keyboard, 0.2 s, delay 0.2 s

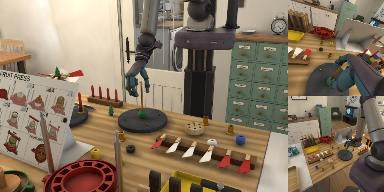R -22 394 1059, 24 94 -25, -78 3 -63, 47, tips 15 16 124, 24 78 126, 7 78 125, -10 40 66, -22 39 59. Base. Camera 537, -1 36 93, 100 3 0

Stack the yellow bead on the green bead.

> a1 f8 s43 k1 e6
